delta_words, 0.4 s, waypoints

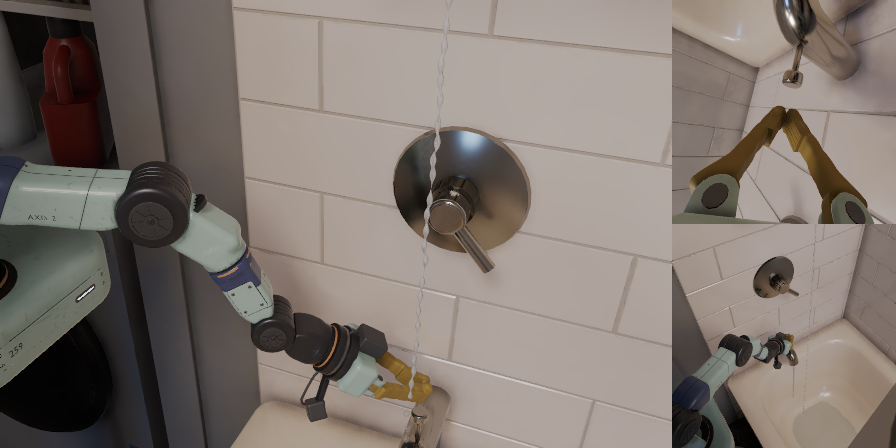R 113 633 638, 83 55 9, -11 0 99, 0. Camera 1366, 0 51 86, 100 -1 0

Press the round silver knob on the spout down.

R right 2 down 7 tipright 2 open 1
